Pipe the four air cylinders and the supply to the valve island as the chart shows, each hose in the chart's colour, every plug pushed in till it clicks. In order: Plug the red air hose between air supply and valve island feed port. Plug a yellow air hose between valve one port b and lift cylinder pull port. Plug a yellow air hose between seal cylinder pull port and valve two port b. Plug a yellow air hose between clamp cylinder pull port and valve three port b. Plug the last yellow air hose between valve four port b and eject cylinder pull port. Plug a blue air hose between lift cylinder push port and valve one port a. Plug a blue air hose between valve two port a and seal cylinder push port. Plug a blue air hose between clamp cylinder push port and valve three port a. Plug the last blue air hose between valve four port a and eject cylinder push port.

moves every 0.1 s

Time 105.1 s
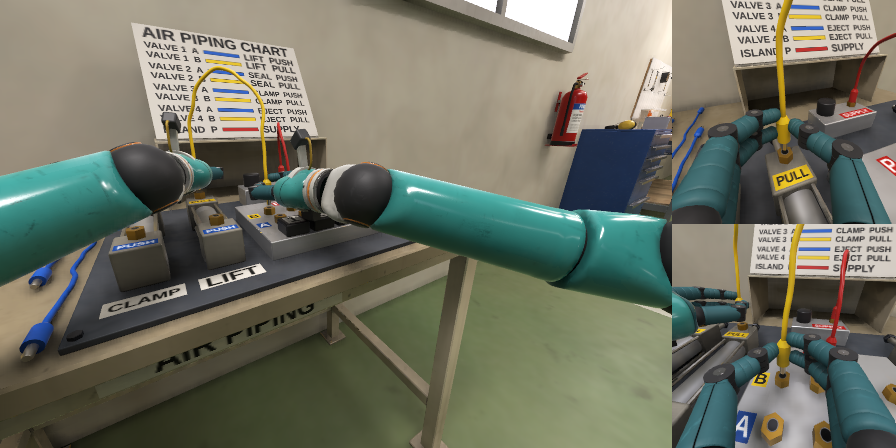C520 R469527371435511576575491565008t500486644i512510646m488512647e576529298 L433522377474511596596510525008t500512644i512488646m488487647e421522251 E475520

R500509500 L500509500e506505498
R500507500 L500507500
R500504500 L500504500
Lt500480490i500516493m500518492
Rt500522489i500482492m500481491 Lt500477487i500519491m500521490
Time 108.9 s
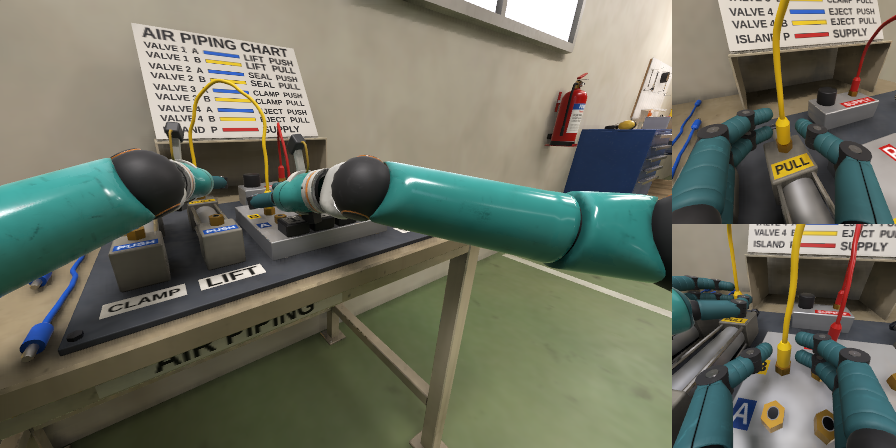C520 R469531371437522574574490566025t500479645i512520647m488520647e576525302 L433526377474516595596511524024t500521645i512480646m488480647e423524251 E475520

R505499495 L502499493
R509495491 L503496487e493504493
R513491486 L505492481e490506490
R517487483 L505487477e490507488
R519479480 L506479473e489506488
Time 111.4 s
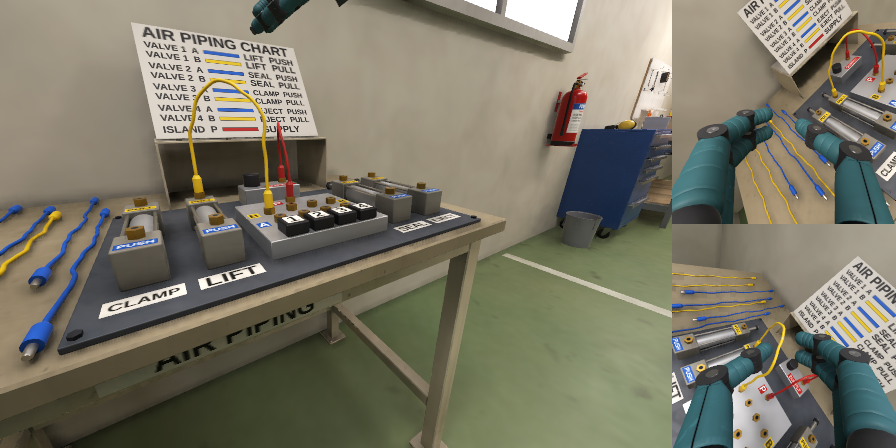C520 R473464370417544533507449586024t500479645i512520647m488520647e587458320 L408464315482545588586551491024t500521645i512480646m488480647e375486227 E475520

B501500501
B503500505
B506500513
B511500524
B515501534
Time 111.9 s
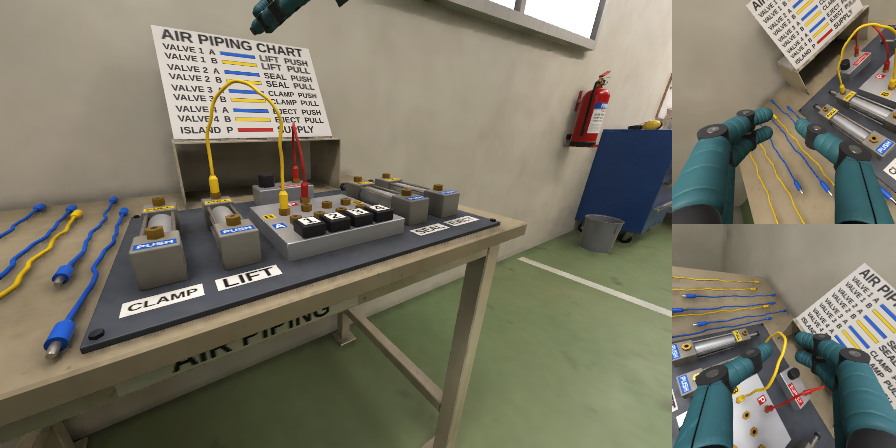C520 R473464370417544533507449586024t500479645i512520647m488520647e588459318 L408464315482545588586551491024t500521645i512480646m488480647e375487228 E475520

B519501543
B523502551
B527502558
B530502565
B532502570
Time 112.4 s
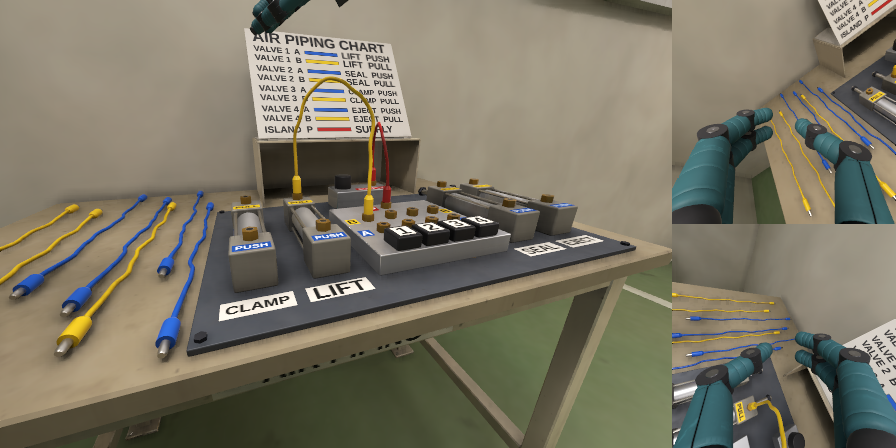C520 R473464370417544533507449586024t500479645i512520647m488520647e590458316 L408464315482545588586551491024t500521645i512480646m488480647e376486229 E475520

B535503575
B536503578
B536503580
B537503582
B537503581
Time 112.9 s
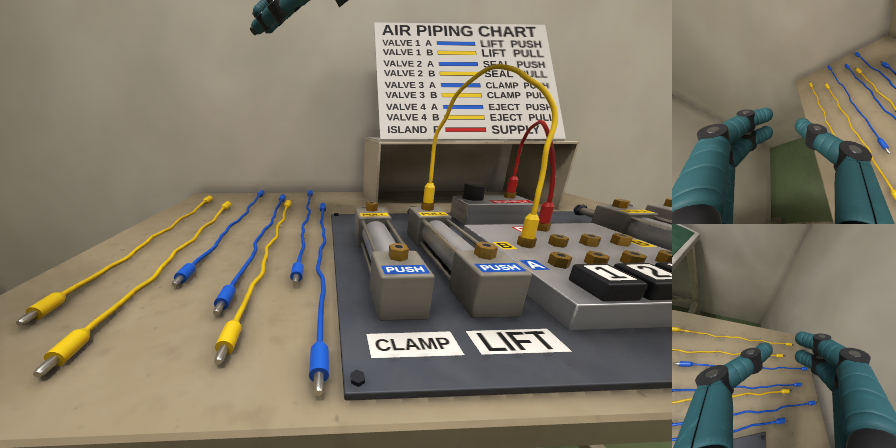C520 R473464370417544533507449586024t500479645i512520647m488520647e591458315 L408464315482545588586551491024t500521645i512480646m488480647e376487229 E475520

B536503579
B535503576
B533503572
B530503567
B527502560
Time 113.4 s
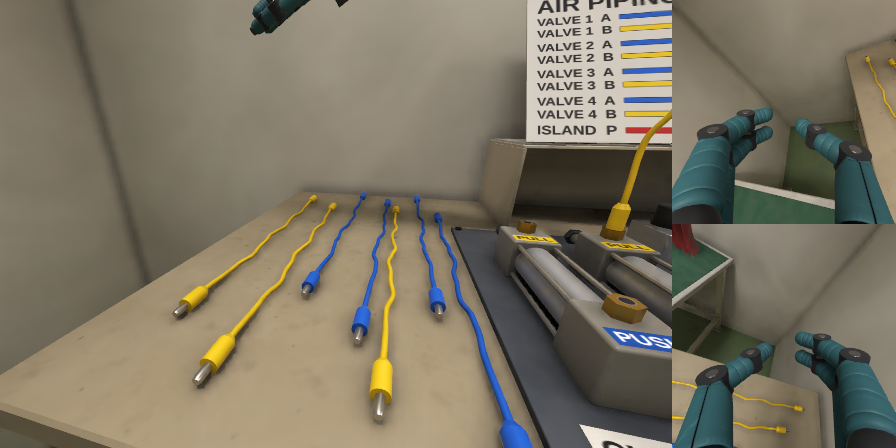C520 R473464370417545533507449586024t500479645i512520647m488520647e590458316 L408464315482545588586551491024t500521645i512480646m488480647e376486228 E475520

B524502554
B521501546
B517501536
B513500527
B508500517
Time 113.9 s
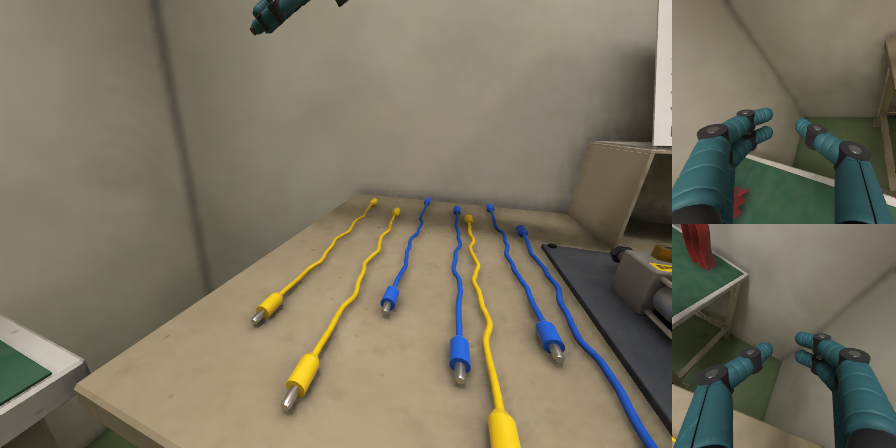C520 R473464370417545533507449586024t500479645i512520647m488520647e587458319 L408464315482545588586551491024t500521645i512480646m488480647e375486226 E475520

B503500508
hold
hold
hold
hold
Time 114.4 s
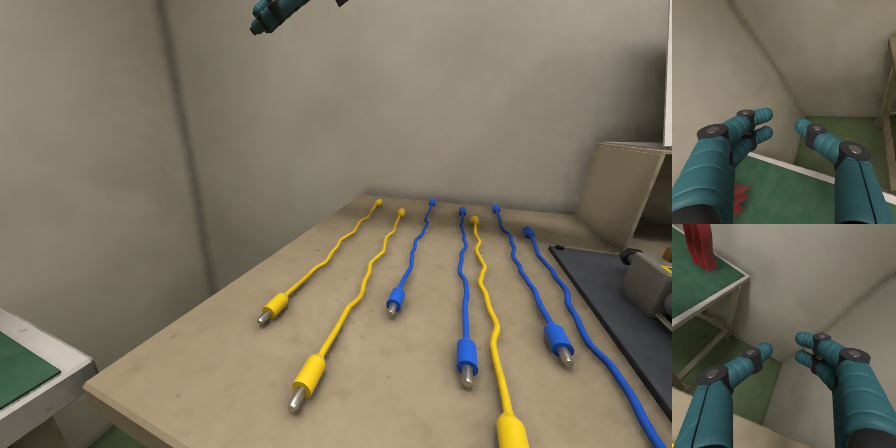C520 R473464370417544533507449586024t500479645i512520647m488520647e587458320 L408464315482545588586551491024t500521645i512480646m488480647e375486227 E475520

R504504502500498498500 L506504499498500500500
R509508504501496495500 L513508497496500499500
R517514507501494492500 L523515495492500498500
R523520510501491489500 L532521494489500497500
R526524512502489487500 L538524492487499497500e508484522
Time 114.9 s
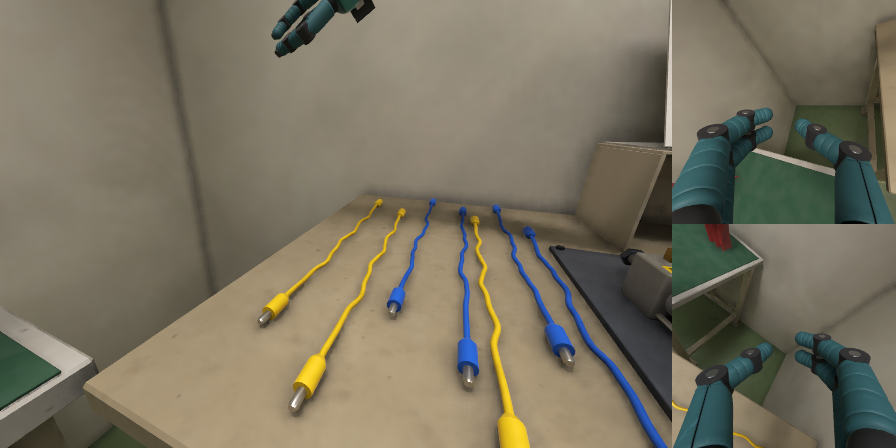C520 R481472373420555525490448585024t500479645i512520647m488520647e588460319 L419472312484556581587547485024t500521645i512480646m488480647e378486233 E475520

R527525511502489486500 L540525492486499497500e505471518
R528525511502489485500 L539525491486499497500e506467517
R528525511502488485500 L540526491486500496500e509470519
R527526512502488485500 L540527491486500496500e512472521
R527526512502489485500 L541527492485500497500e516471523
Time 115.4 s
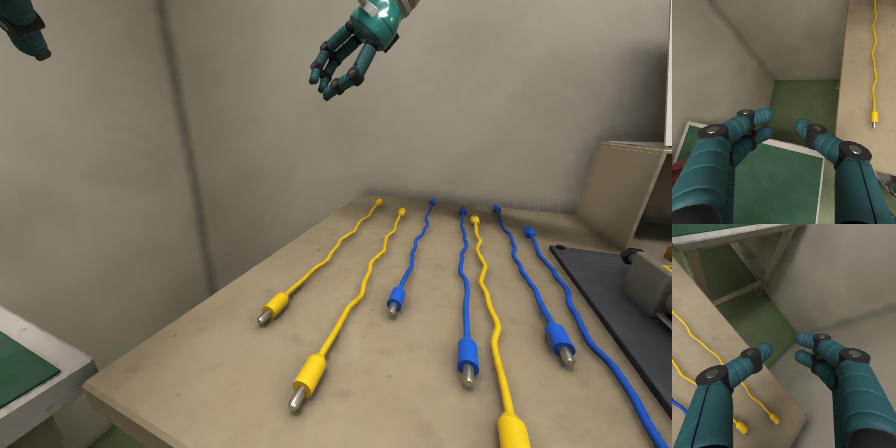C520 R496486378434574511459452578024t500479645i512520647m488520647e586462320 L441486307486576564590537476024t500521645i512480646m488480647e382470244 E475520

R528525512502489485500 L541526492485500497500e520474524
R528526511502488485500 L541526492486500496500e521480523
R527527511502488485500 L540527491486500496500e524489524
R527526512502489485500 L540527491486500496500e528500526
R527526512502489485500 L541527492486500496500
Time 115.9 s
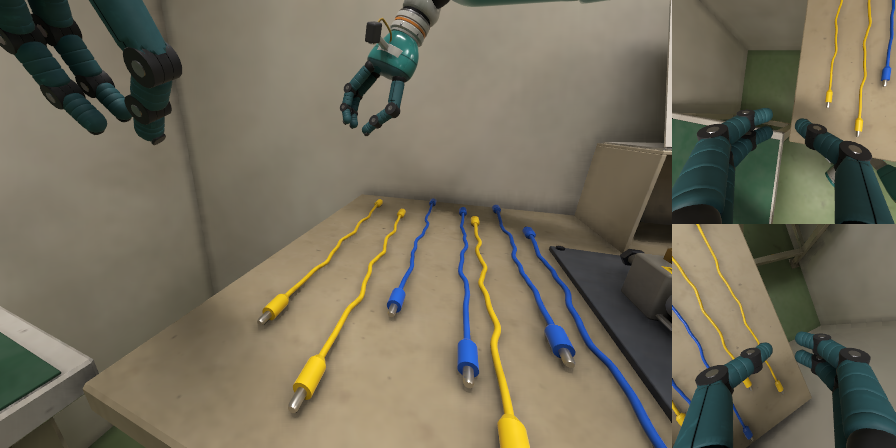C520 R512500384455589501432465564024t500479645i512520647m488520647e580463323 L463501301490590542592525468024t500521645i512480646m488480647e395462257 E475520

R527527511502489484500 L541527492486500496500
R526526511502488485500 L540527492486500497500e531506522
R527526511502488485500 L540527492486500497500e531501519
R527527510502489485500 L540527492486500497500e532507517
R526527510502489485500 L539527492487500496500e532515515
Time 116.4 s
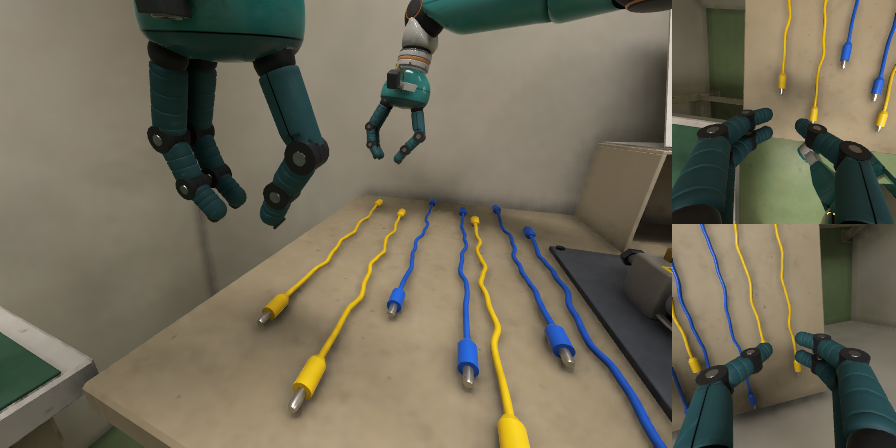C520 R527515390481598497413485547024t500479645i512520647m488520647e572465325 L484516296495598517593511464024t500521645i512480646m488480647e413466269 E475520

R524531510503490486500 L534531492487499497500
R519532510504492489500 L527532492488499498500
R513533509506495492500 L516533493489500500500
R507534507507498494500 L506534493491500501500
R503527505506500496500 L501527495494500501500
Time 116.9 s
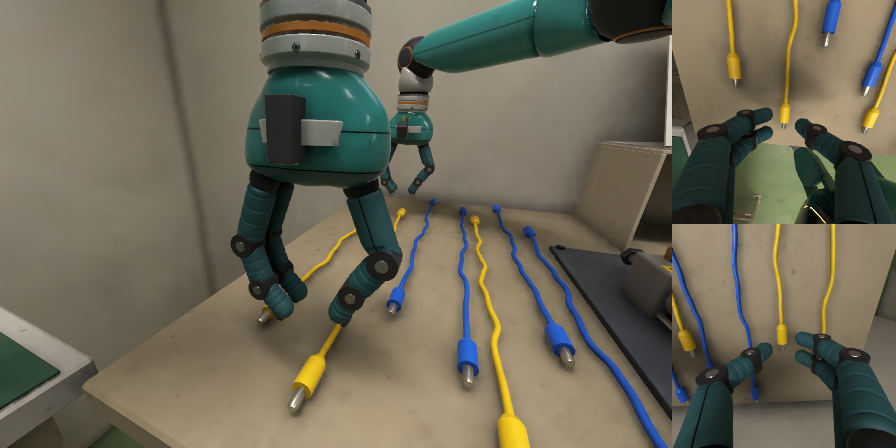C520 R535532394499600505407497537024t500479645i512520647m488520647e570471325 L494534292495600497593503464024t500521645i512480646m488480647e424478273 E475520

R502518503504500498500 L499518497497500501500
R501508501 L499509499
hold
R499500500 L500500500500500500500
hold
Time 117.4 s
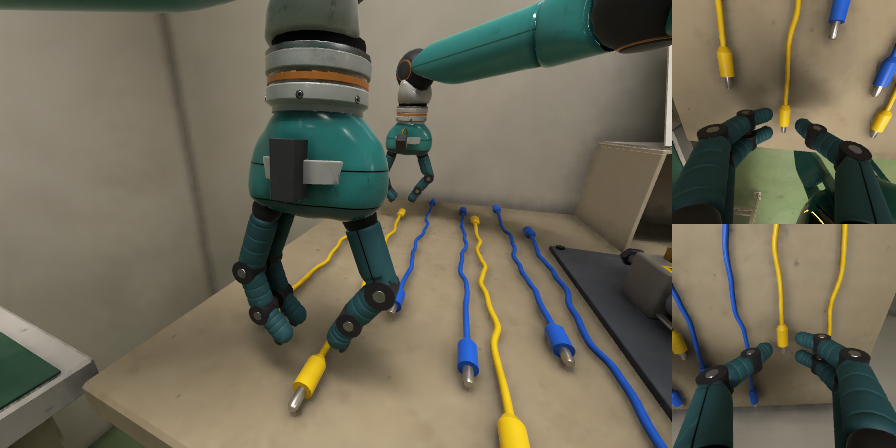C520 R536535395500600507407497536024t500479645i512520647m488520647e571473325 L494537291495600495593503464024t500521645i512480646m488480647e425481273 E475520

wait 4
R501500499 L501500500
hold
R501500500
hold
hold
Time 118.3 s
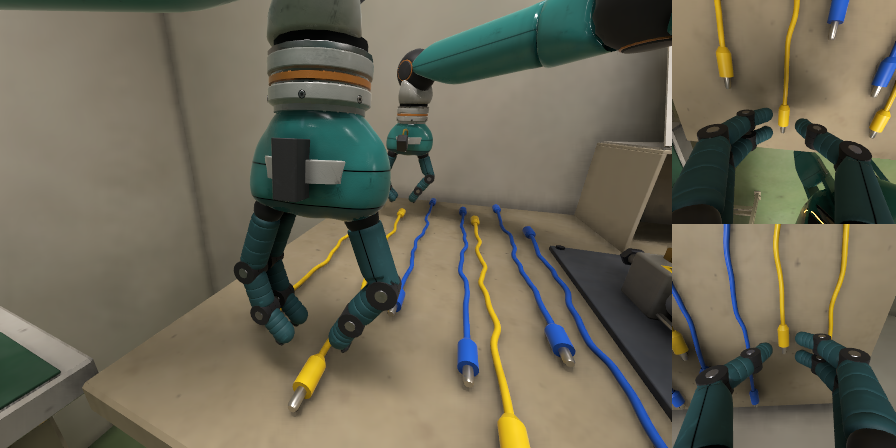C520 R536535395500600507407497537024t500479645i512520647m488520647e572473325 L494537291495600495593503464024t500521645i512480646m488480647e425481273 E475520

R499508499 L499508499
R499515498e500503500 L499516499
R499518498500501500500 L499518499
R499514500 L499515500
R500513500 L500513500
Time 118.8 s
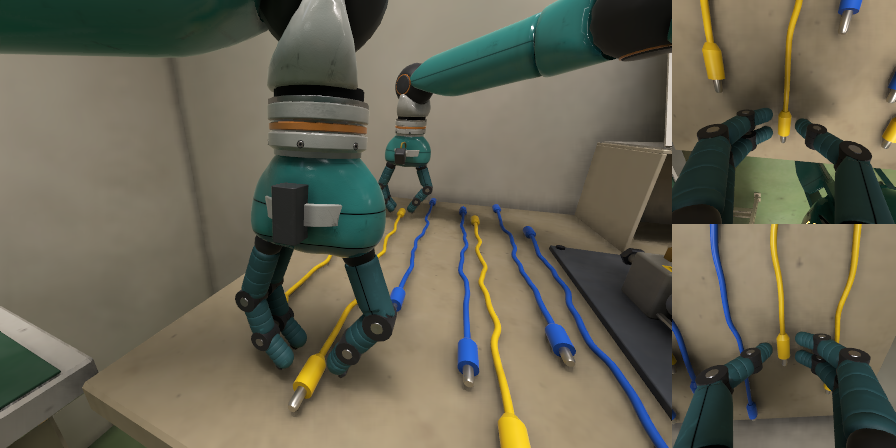C520 R536541394500600508407497537024t500479645i512520647m488520647e571475325 L494543291495600495593503464024t500521645i512480646m488480647e425484272 E475520

R500509500 L500510500
R500505500 L500505500500501500500
hold
hold
Rt500504500i500496500m500495500 Lt500497500i500504500m500504500
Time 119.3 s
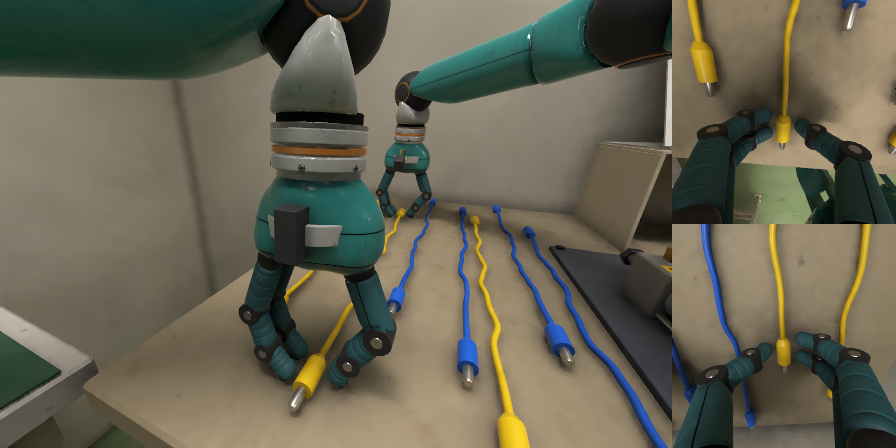C520 R535544395500600508407497537024t500479645i512520647m488520647e571476325 L494546291495600495593503463024t500520645i512480646m488480647e425486272 E475520

Ri500495500m500494500 Lt500496500m500505500
Ri500495500m500494500 Li500504500m500505500
Rt500504501i500495500m500494500 Lt500496500i500504500m500505500
Rt500504501i500495500m500494500 Lt500496500i500504500m500505500
Rt500505500i500495500m500494500 Li500504500m500505500
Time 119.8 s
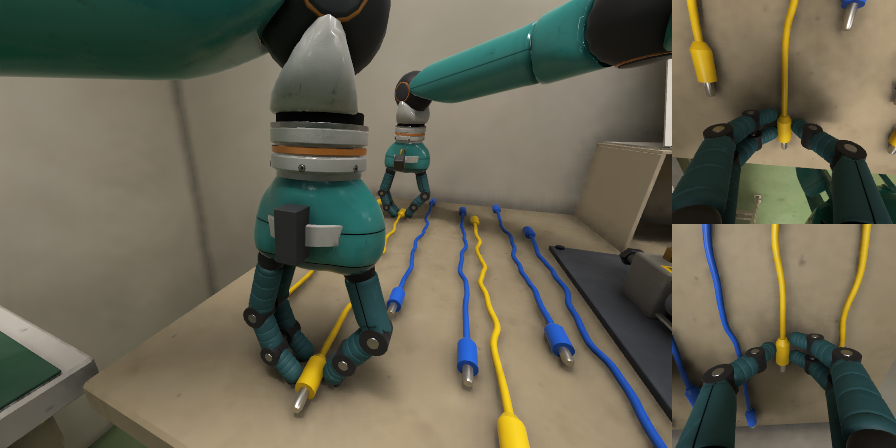C520 R536544395500600508407497537013t500483646i512513647m488512648e571476325 L494546291495600495593503463013t500516645i512485646m488486647e425486272 E475520

Rt500500499i500495500m500499499 Lt500501500i500504500m500500499
Ri500494500 Li500504500m500500499
Rt500508497i500495498m500492497 Li500504500
Rt500521492i500489495m500484494 Li500504500
Rt500531485i500482490m500477490 Li500499500
